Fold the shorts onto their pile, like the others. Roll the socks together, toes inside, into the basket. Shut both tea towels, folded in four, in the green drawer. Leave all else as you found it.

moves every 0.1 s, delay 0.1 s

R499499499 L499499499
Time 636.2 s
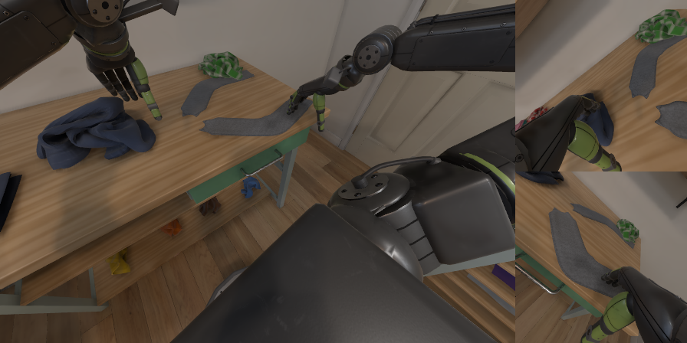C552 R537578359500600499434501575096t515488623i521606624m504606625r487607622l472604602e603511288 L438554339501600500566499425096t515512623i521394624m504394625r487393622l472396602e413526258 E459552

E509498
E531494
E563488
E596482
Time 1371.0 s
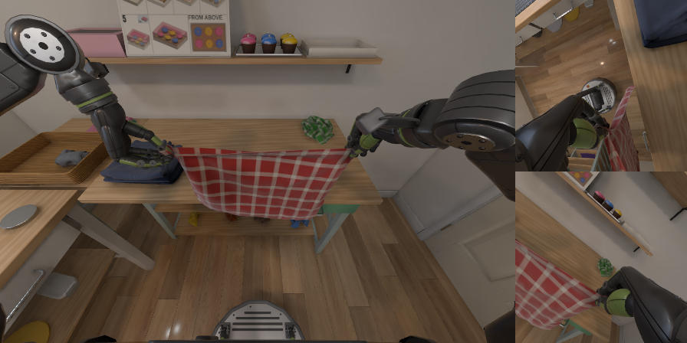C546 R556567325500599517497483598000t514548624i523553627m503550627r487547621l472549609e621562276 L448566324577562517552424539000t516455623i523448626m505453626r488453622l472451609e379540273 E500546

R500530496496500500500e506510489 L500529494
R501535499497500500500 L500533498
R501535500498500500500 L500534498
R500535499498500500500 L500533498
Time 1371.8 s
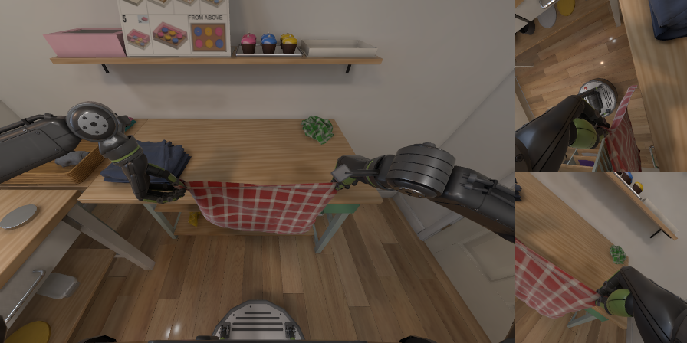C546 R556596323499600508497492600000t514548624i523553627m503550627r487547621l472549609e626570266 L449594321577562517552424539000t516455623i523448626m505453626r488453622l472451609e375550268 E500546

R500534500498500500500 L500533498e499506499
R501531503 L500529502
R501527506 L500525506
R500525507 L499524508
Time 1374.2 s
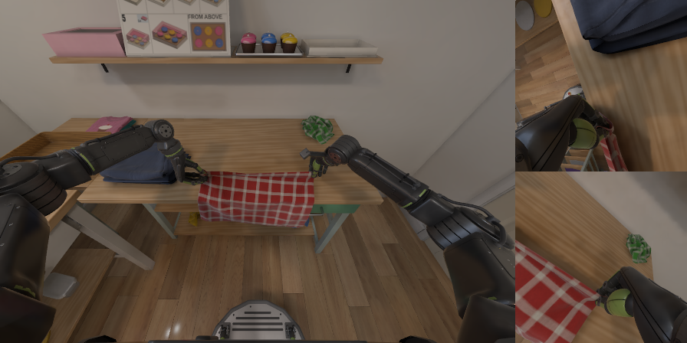C546 R557628366500600492496508600000t514548624i523553627m503550627r487547621l472549609e606585284 L449624363577562517552424539000t516455623i523448626m505453626r488453622l472451609e396562293 E500546

hold
hold
hold
hold
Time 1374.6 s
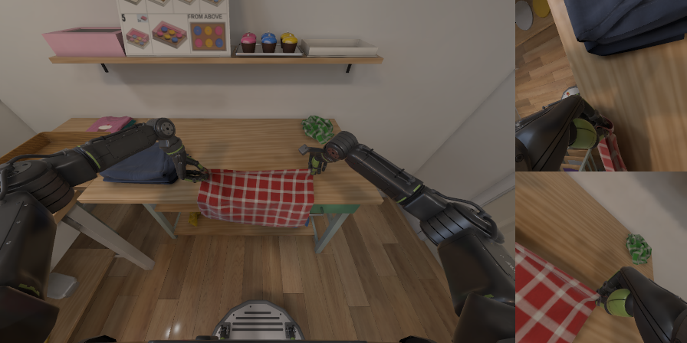C546 R556628368500600491497509600000t514548624i523553627m503550627r487547621l472549609e604585287 L449624365577562518552424539000t516455623i523448626m505453626r488453622l472451609e398562295 E500546

hold
R501500500 L500499500
hold
L499498499
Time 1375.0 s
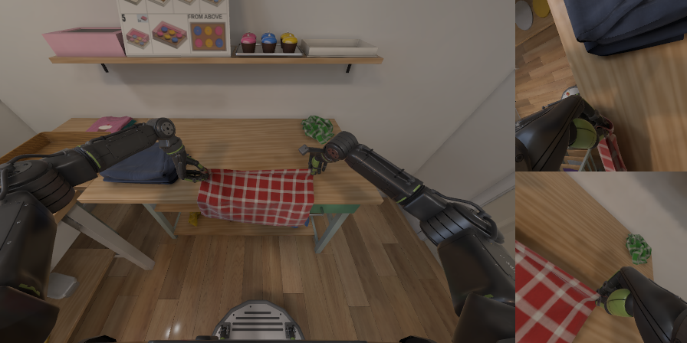C546 R557628369500600491497509600000t514548624i523553627m503550627r487547621l472549609e604585287 L449624365576562518552424539000t516455623i523448626m505453626r488453622l472451609e399562295 E500546

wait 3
L500499499
hold
hold
R500499503 L500499500
R500499507500499499500 L500499501
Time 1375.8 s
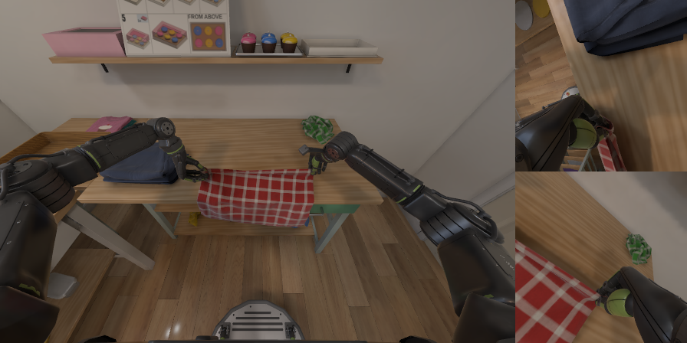C546 R557628369500600491497509600000t514548624i523553627m503550627r487547621l472549609e604585287 L449624365576562518552424539000t516455623i523448626m505453626r488453622l472451609e399562295 E500546

R499499509 L500499502
R499498509 L500499502500501499500
R500498509 L501498502
R500499508 L501498502
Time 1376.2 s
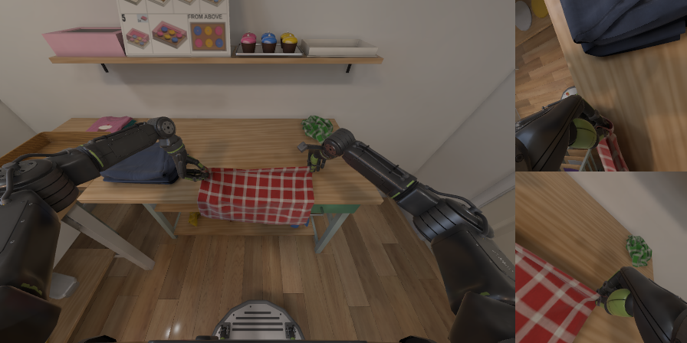C546 R556628373500600491496509600000t514548624i523553627m503550627r487547621l472549609e601585289 L449624366577561517552424539000t516455623i523448626m505453626r488453622l472451609e400562296 E500546

R500499505
hold
hold
hold
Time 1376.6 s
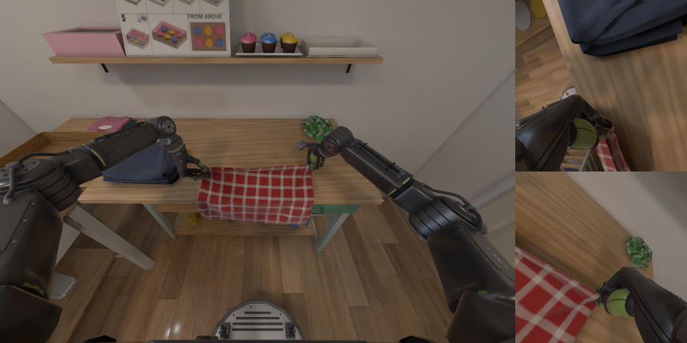C546 R556628375500600491496509600000t514548624i523553627m503550627r487547621l472549609e599584291 L449624367577561517552424538000t516455623i523448626m505453626r488453622l472451609e401562297 E500546

hold
hold
R500498498
hold
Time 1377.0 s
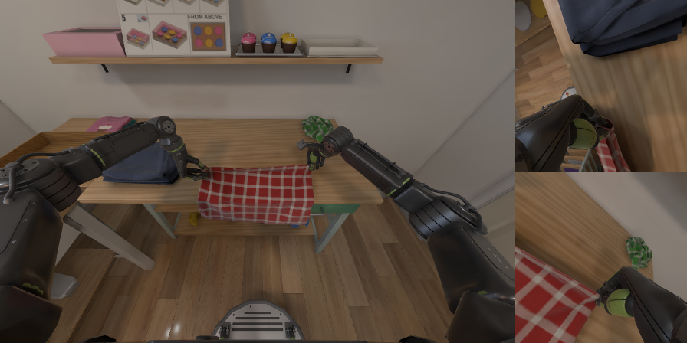C546 R556628375501600491496509600000t514548624i523553627m503550627r487547621l472549609e599584291 L449624367577561517552424538000t516455623i523448626m505453626r488453622l472451609e401562297 E500546

L500498498
hold
hold
hold
B502500500
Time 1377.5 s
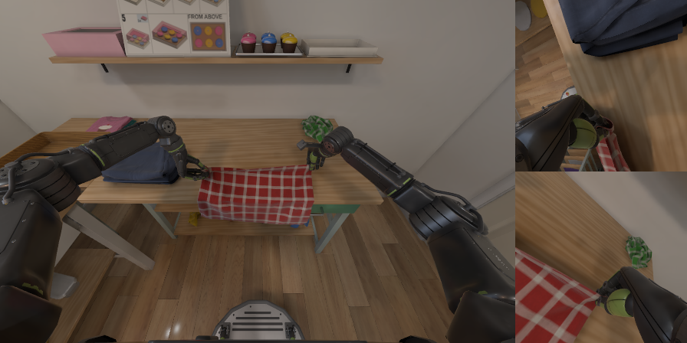C546 R556628375501600491496509600000t514548624i523553627m503550627r487547621l472549609e599584291 L449624367577561517552424538000t516455623i523448626m505453626r488453622l472451609e400562297 E500546

B509500500
B520500500
R500501502499500500500 B530500500
B538500499
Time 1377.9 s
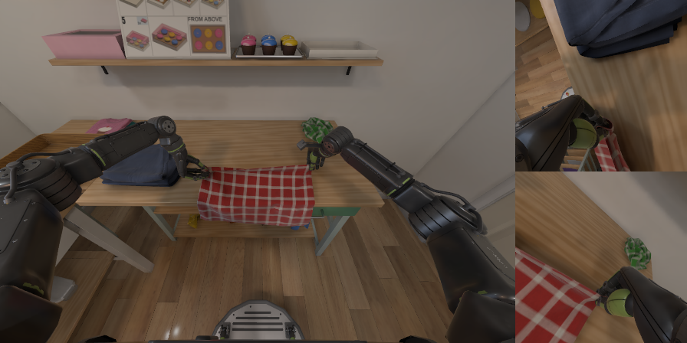C545 R556627376500600492497508600000t514548624i523553627m503550627r487547621l472549609e599584291 L449623368577561518552423538000t516455623i523448626m505453626r488453622l472451609e401563297 E500546

B544500499
B547500500
B547500500
B544500499
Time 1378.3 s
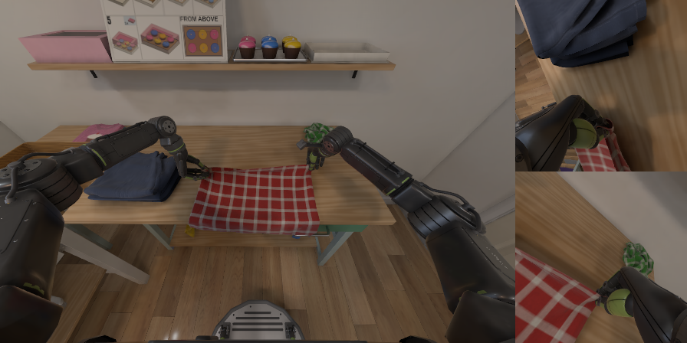C546 R556628375500600491496509600000t514548624i523553627m503550627r487547621l472549609e599584290 L449624367577561517552424539000t516455623i523448626m505453626r488453622l472451609e401562296 E500546

B539500499
B531500500
B522500500
B511500500
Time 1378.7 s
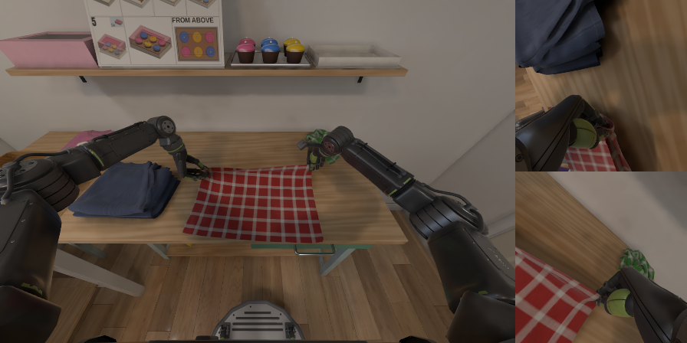C546 R556628374500600491496509599000t514548624i523553627m503550627r487547621l472549609e599584288 L449624366577561517552424539000t516455623i523448626m505453626r488453622l472451609e400562294 E500546

hold
hold
hold
hold
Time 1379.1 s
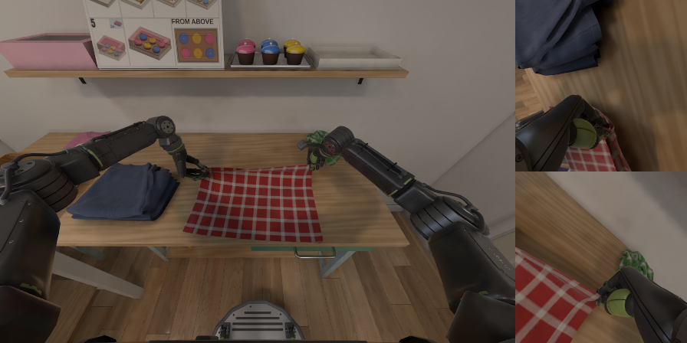C546 R556627375501600491496509600000t514548624i523553627m503550627r487547621l472549609e600584291 L449623366577561517552424538000t516455623i523448626m505453626r488453622l472451609e400562296 E500546

hold
hold
hold
hold
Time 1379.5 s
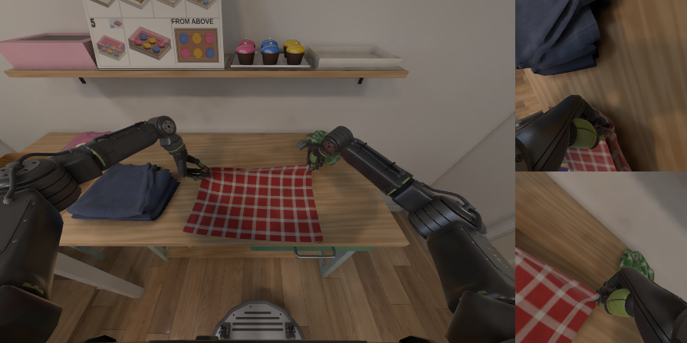C546 R556628375500600491496509600000t514548624i523553627m503550627r487547621l472549609e599584290 L449624367577561517552424539000t516455623i523448626m505453626r488453622l472451609e400562296 E500546

hold
hold
hold
hold
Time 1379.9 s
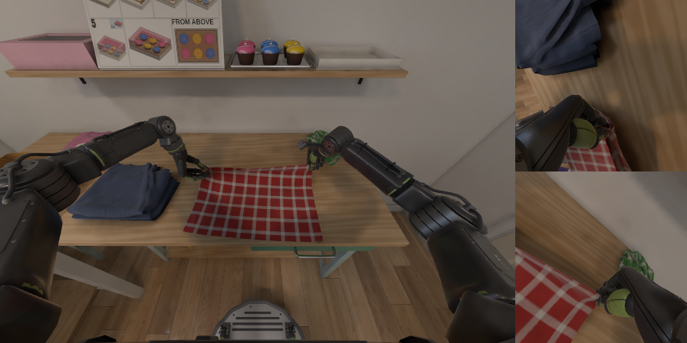C546 R556628375501600491496509600000t514548624i523553627m503550627r487547621l472549609e599584291 L449624367577561517552424538000t516455623i523448626m505453626r488453622l472451609e400562297 E500546

R498494491503500500500 L498496494500501500500
R496489483505501500500 L495492488501502501500
R496487480506501500500 L493489486502502501500
R495487480506501500500 L494489486502501501500
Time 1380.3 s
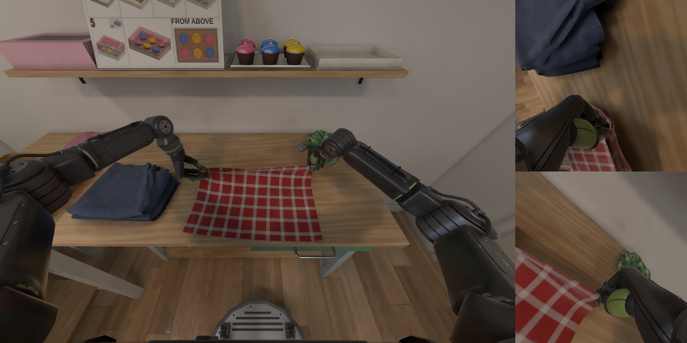C546 R555625371500600496497504600000t514548624i523553627m503550627r487547621l472549609e602585288 L448622364577562516553424537000t516455623i523448626m505453626r488453622l472451609e398561295 E500546

R496488481506501500500 L494490487501501501500
R496489482506501500500 L494491488501502501500
R497489480506500500500 L496492487501502501500
R499489478506500500500 L498492486501502501500
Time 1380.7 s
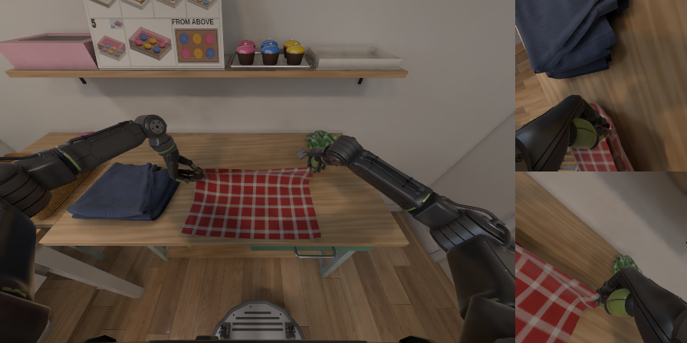C546 R553620363501600506498494600000t514548624i523553627m503550627r487547621l472549609e607585283 L445618359576563516555424534000t516455623i523448626m505453626r488453622l472451609e393559291 E500546

R500489477506501500500 L499492485501502500500
R499489477505501500500 L499492485501502500500
R498489477505501500500 L499492486501503501500
R499490478506501500500 L499493486501503501500
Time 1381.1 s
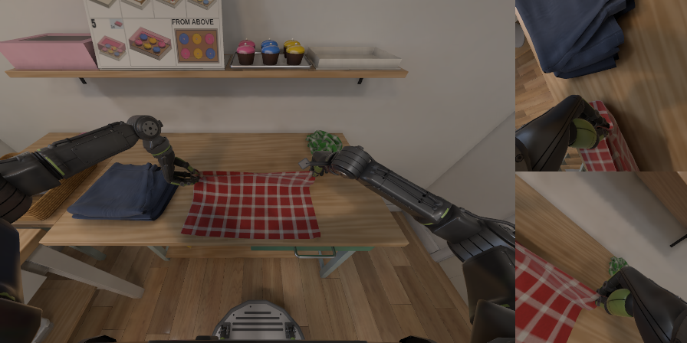C546 R552616354501599514499486599000t514548624i523553626m503550627r487547621l472549609e612586278 L445616353576563515557424531000t516455623i523448626m505453626r488453622l472451609e388558287 E500546

R499493478506501500500 L499496486501502500500
R499496478506500500500e509498488 L499499486502502500500
R499498478506500499500 L499500486502502501500
R498499479506501499500 L499500486501502501500
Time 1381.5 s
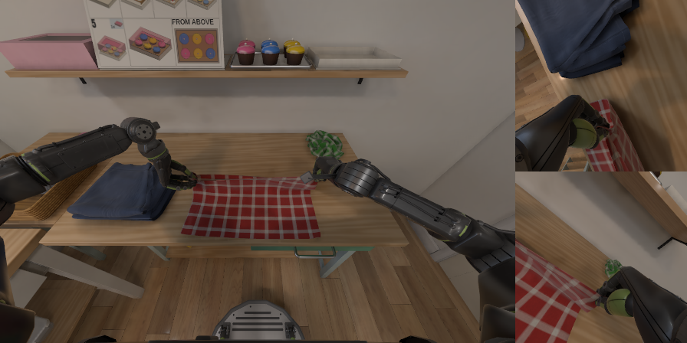C546 R552613345501597523500477597000t514548624i523553626m503550627r487547621l472549609e617585272 L444615347576563514558424527000t516455623i523448626m505453626r488453622l472451609e385558283 E500546

R498499479506501500500 L499501486501502501500
R499500479506501500500 L499502486501502501500
R499504479506501500500 L499504484501503501500
R499508479506501500500 L499507483e493499490
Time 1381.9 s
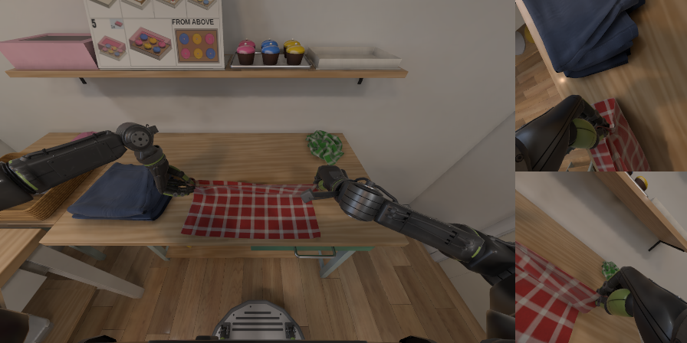C546 R551614337502595532501468595000t514548624i523553626m503550627r487547621l472549609e619586267 L444615342576564512561424524000t516455623i523448626m505453626r488453622l472451609e382558279 E500546

R499510479506501500500 L499509483501502500500
R499511479506500500500 L499508483501502500500
R499511479506500500500 L499509483501503501500
R499511480506501500500 L499509483501503501500
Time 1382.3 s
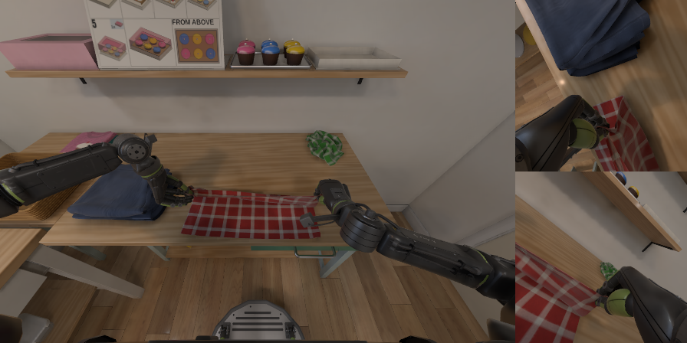C546 R551619328502591542502458591000t514548624i523553626m503550627r487547621l472549609e621590258 L443620334576565510562424521000t516455623i523448626m505453626r488453622l472451609e378558274 E500546

R499511482506501500500 L499509485502502501500
R499512484506501500500 L499509487502502501500
R499512485506501500500e500506489 L499509488501502501500
R499512485506501500500 L500509488501502500500
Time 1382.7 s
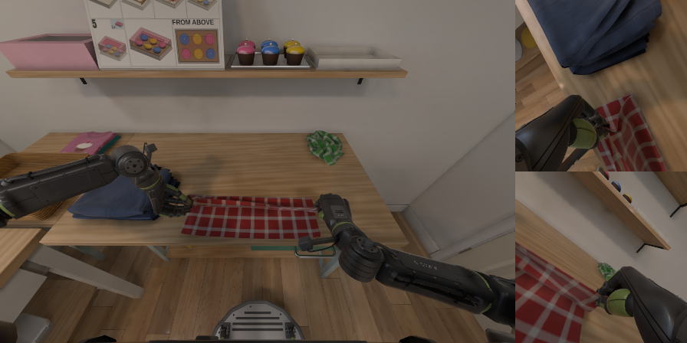C546 R550623322503587549504451587000t514548624i523553626m503550627r487547621l472549609e622593254 L443624329575565510563425517000t516455623i523448626m505453626r488453622l472451609e376559271 E500546

R499512485506500499500 L499510488501502500500
R499512485506500499500 L499509488501502501500
R500510488506501500500 L500507490501502501500
R500508491506501500500 L500505492501502501500
